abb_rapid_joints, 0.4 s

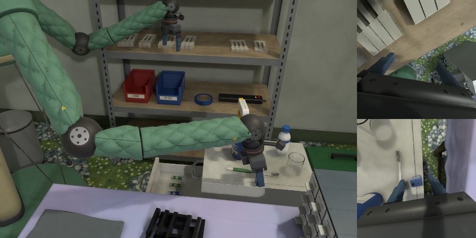R joints 1 44 19 73 38 -76 11, 603 -902 234, 21 -15 -97, -59 -81 0, 60. L joints 40 -6 -29 79 16 -115 33, 841 -77 418, 0 0 -100, 0 -100 0, 110. Torso joints 710. Camera -95 -1359 972, 51 67 -54, 79 -61 0
T_ROB_R: MoveAbsJ [1.1,44.4,18.8,72.6,38.0,-75.9,10.8], vmax, fine, tool0;
T_ROB_R: g_MoveTo 60.1;
T_ROB_L: MoveAbsJ [39.7,-5.5,-28.8,78.8,15.6,-115.4,33.0], vmax, fine, tool0;
T_ROB_L: g_MoveTo 110.0;
Set_torso [710.5];

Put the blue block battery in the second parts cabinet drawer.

T_ROB_R: MoveAbsJ [1.0,44.3,19.0,72.8,37.9,-75.6,10.8], vmax, fine, tool0;
T_ROB_R: g_MoveTo 0.0;
